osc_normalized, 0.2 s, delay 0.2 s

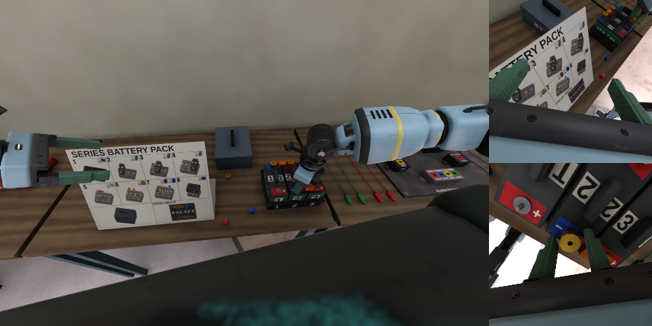R 392 -277 125, 1 0 -100, 66 -75 1, 36. L 446 259 335, 36 -74 -57, -90 -43 -1, 110. Base. Camera 123 -17 613, 64 -14 -75, -22 -98 0

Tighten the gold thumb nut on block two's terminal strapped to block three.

[0.000, 0.000, 0.000, -0.007, 0.001, 0.646, 0.39, 0.000, 0.000, 0.000, 0.000, 0.000, 0.000, -1.00, 0.000, 0.000, 0.000]
